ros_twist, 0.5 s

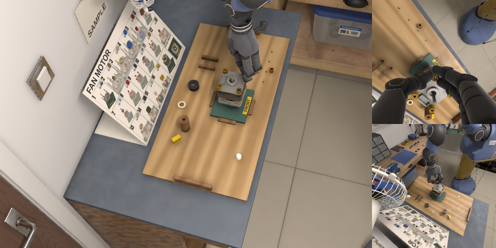R 480 -744 162, -2 14 -99, -11 98 14, 1, tips 0 -13 176, 15 4 175, -15 17 178. Base. Camera 862 11 1330, -11 -49 -87, -92 37 -10

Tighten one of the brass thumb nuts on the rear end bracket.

twist: {linear: {x: -0.001, y: 0.009, z: -0.003}, angular: {x: 0.00, y: 0.00, z: -1.14}}
gripper: {position: 0.000}
thumb: {thumb_x: 0.000, thumb_y: 0.017, thumb_z: -0.007}
index: {index_x: 0.000, index_y: -0.013, index_z: -0.005}
middle: {middle_x: 0.000, middle_y: -0.013, middle_z: -0.005}
cmd_vel: {linear: {x: 0.000, y: 0.000}, angular: {z: 0.000}}
